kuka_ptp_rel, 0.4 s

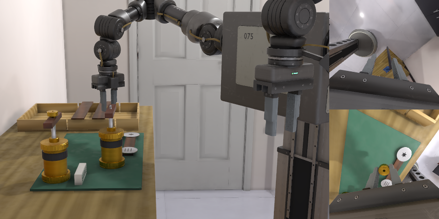R joints -1 109 -14 120 -68 8 -155, 315 -568 138, 0 -1 -100, -100 -7 0, 29. L joints 138 42 -118 139 -68 27 92, 371 270 265, 0 0 -100, 100 -3 0, 43. Torso joints 767. Base. Camera 1001 803 483, -55 -81 -23, -83 56 0

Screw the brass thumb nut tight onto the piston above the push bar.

R: PTP_REL {A1 -15.80, A2 9.68, A3 21.07, A4 6.84, A5 3.88, A6 5.63, A7 1.45}
R: GRIP(23.6)
